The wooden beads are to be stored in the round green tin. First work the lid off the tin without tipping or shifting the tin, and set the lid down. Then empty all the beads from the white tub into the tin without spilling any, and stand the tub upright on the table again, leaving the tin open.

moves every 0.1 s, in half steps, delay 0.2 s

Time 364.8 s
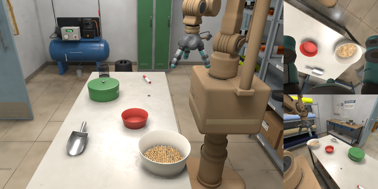C527 R549577481500600500497500400133t500420620i570540620m430540620e620484552

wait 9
R497500503
R482506516500506500500t500504500i497498500m503498500
R462512532500514500500t500507500i494496500m506496500
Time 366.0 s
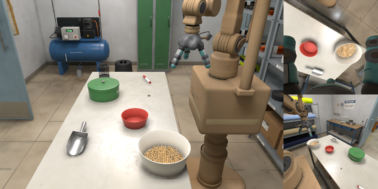C527 R549577481500600500497500400133t500420620i570540620m430540620e620484552

R441516550500522500500t500510500i491495500m509495500
R429520562500526500500t500511499i491495499m509495499
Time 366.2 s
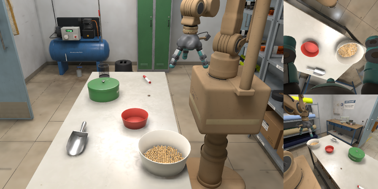C527 R547578483500600500494500400133t500422620i568539620m432539620e619484551

R423524567500528500500t500511499i491495499m509495499
R421524568502530500500t500511499i491495499m509495499
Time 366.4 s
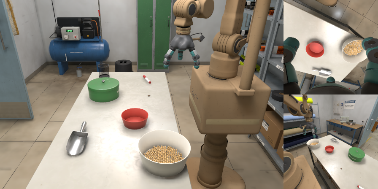C527 R540580489500600500486500401123t500428620i562536620m438536620e618484549

R421524570502530502500t500511500i491495500m509495500
R421522570502528502500t500511500i490494500m510494500
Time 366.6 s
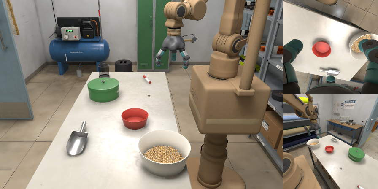C527 R532583496501600499475499403110t500435619i557533620m443533620e615484546

R421522570502528500500t500512500i489494500m511494500
R419524568502530500500t500512500i490494500m510494500
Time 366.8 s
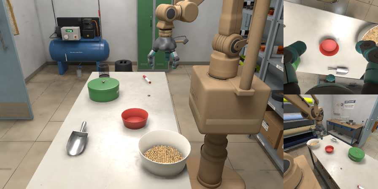C527 R523586504500600499465499406099t500441619i552530619m448530619e610484544

R419524568502530500500t500512497i490494498m510494498
R421524570502530502500t500512494i490494495m510494495
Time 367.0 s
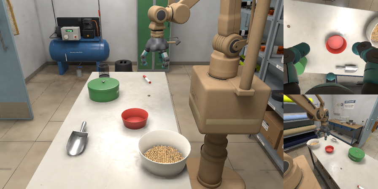C527 R517588510501600499458499409089t500446619i548528620m452528620e604484542

R421524570502530502500t500511492i490494493m510494493
R419524568502528500500t500511493i490494492m510494492
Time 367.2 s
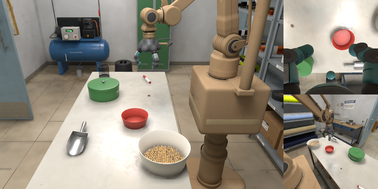C527 R506591519501600499445500416072t500455618i541524619m459524619e597485541

R419524568502528500500t500510495i490494494m510494494
R419524570502530500500t500504497i496498496m504498496
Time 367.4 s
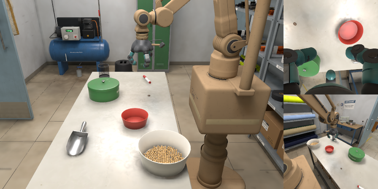C527 R500593524500600499439499421062t500460614i536521616m464521616e590487541

R421522570502530502500t500503499i497498498m503498498
R421522568502528502500t500502500i497498499m503498499
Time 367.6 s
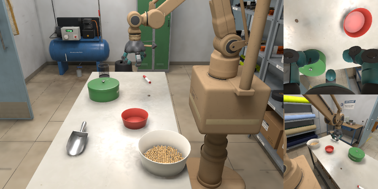C527 R489596534501600499429500430047t500467610i530517611m470517611e582490542

R421524568502528500500t500502499i497498498m503498498
R421524568500530500500t500501500i499499500m501499500
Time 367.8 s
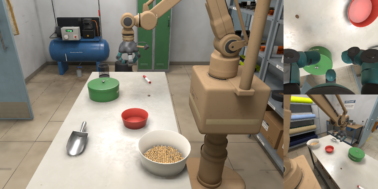C527 R480599541500600500421500438045t500468610i529517610m471517610e574493544

R421524568500530502500t500502499i499499499m501499499
R421524568502528502500t500503498i496498498m504498498
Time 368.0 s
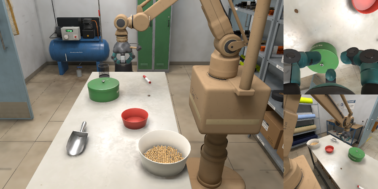C527 R472602549501600500415501447041t500470609i527515609m473515609e567497546

R421524568502528500500t500501500i499500500m501500500
R421526566502530500500t500499501i500500501m500500501
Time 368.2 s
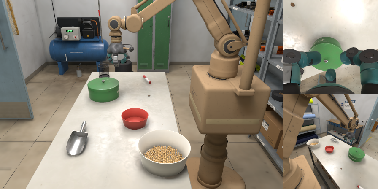C527 R463604556500600499410500457040t500470609i527515609m473515609e559502549

R428536564500530502500
R436546555500530502500
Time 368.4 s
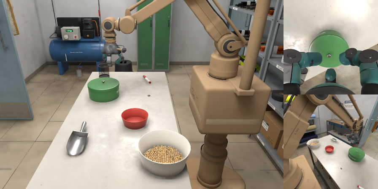C527 R455607564501600500406501467037t500471609i525514608m475514608e552508552

R452546540502524502500
R470540526502518500500
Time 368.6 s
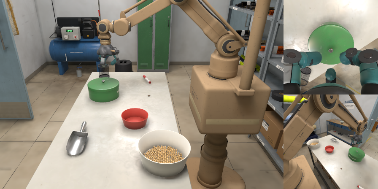C527 R447611570501600499403500477039t500470610i526515609m474515609e546514555

R487522511
hold
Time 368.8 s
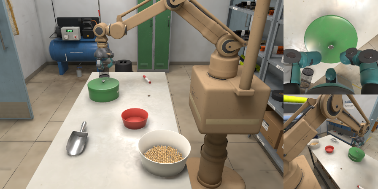C527 R442617574500600500401500486039t500470610i526515610m474515610e541521557

R500498500500500502500
hold
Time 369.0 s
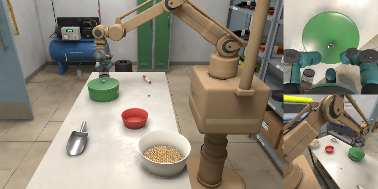C527 R441619575501600500401501488039t500470610i526515610m474515610e539524558

R500502502
R497524505
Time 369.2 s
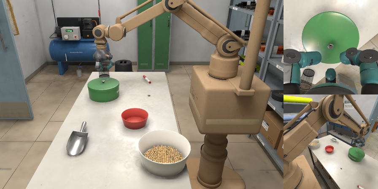C527 R441618575500600500401500488039t500470610i526515610m474515610e539524558

R492550510
R486572515
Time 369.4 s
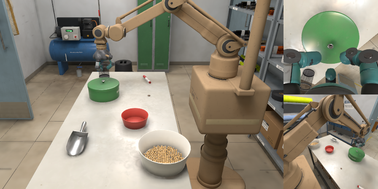C527 R441619575500600500401500488039t500470610i526515610m474515610e539524558

R486580515
R492572508
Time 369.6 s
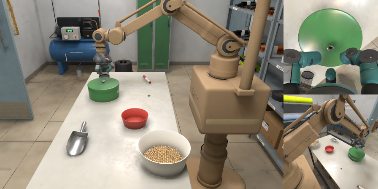C527 R440624576500600500401500488039t500470610i526515610m474515610e537528559

R499556504
R502540500
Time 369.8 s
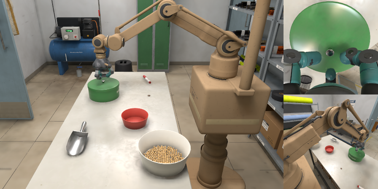C527 R439635578500600500401500488039t500470610i526515610m474515610e534534560

R500524500
R500512500
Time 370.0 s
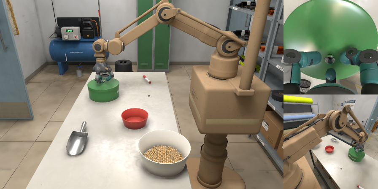C527 R439640579500600500401500488039t500470610i526515610m474515610e532538561

hold
hold
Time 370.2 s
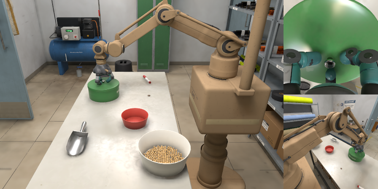C527 R439642579500600500401500488039t500470609i526515610m474515610e531540561

hold
Rt500502501i497498500m503498500
Rt500506501i494497500m506497500
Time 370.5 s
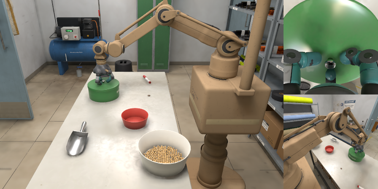C527 R439642579500600500401500488039t500471609i526515610m474515610e531540561

Rt500509501i491495502m509495502
Rt500511500i489494502m511494502
Rt500502499i496498497m504498497
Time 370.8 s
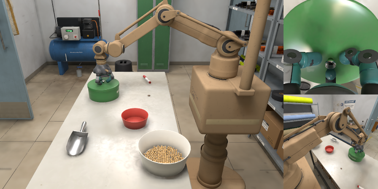C527 R439642579500600500401500488037t500471609i525514610m475514610e531540561

Rt500506496i491495492m509495492
Rt500507494i489494489m511494489
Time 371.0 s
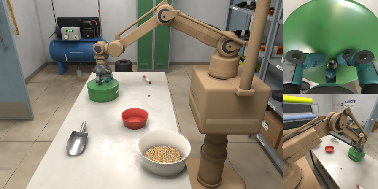C527 R439642579500600500401500488023t500478610i519511611m480511611e531540561

hold
R502496500
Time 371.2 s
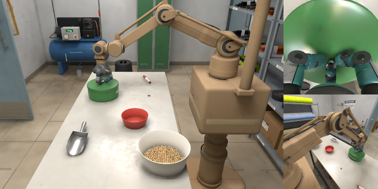C527 R438643579500600500401500488019t500480608i517510609m483510609e531540561

R502490500
R500484500t500505496
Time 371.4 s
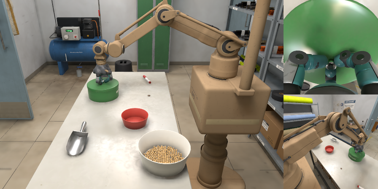C527 R438643579500600500401500488016t500482607i516509609m484509609e531540561

R500482498
R500480498
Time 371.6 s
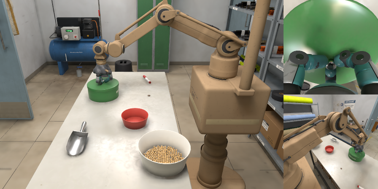C527 R438642579500600500401500488016t500482607i516509609m484509609e531539561

R502474500
R502470500
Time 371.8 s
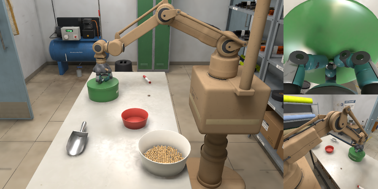C527 R438640579500600500401500488016t500482607i516509609m484509609e531539561

R502466500
R500472500
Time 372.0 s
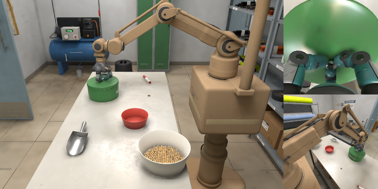C527 R438638579500600500401500488016t500482607i516509609m484509609e532537561

R500486500
hold
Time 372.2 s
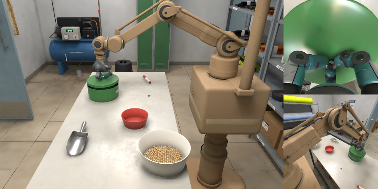C527 R439634579500600500401500488016t500482607i516509609m484509609e533535561

hold
R502494474500504500500
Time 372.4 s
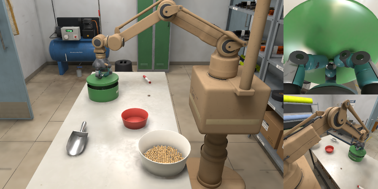C527 R439633579500600500401500488016t500482607i516509609m484509609e533534561

R502488445500508500500
R502490416500512500500
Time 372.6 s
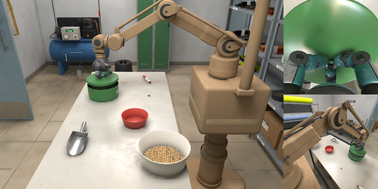C527 R438633579500600500401500488016t500482607i516509609m484509609e533534561

R502494400500516500500
R502496392500518500500
